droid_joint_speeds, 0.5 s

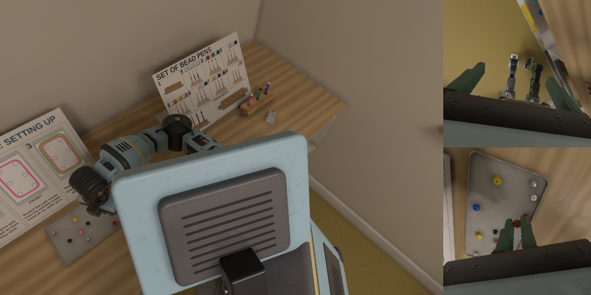R joints 110 46 -69 104 -98 103 -21, 524 -240 848, 1 0 -100, -97 23 -1, 14. L joints 152 38 -78 124 126 -100 92, 339 135 1044, 0 0 -100, 0 -100 0, 110. Torso joints 308. Base. Camera 217 66 1741, -4 -55 -83, -100 -5 8

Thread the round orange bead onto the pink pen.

[-0.05, 0.71, 0.11, 0.53, 0.23, -0.04, -0.14, 1.00, 0.00, 0.00, 0.00, 0.00, 0.00, 0.00, 0.00, 0.00, 0.002, 0.000, 0.000, 0.000]
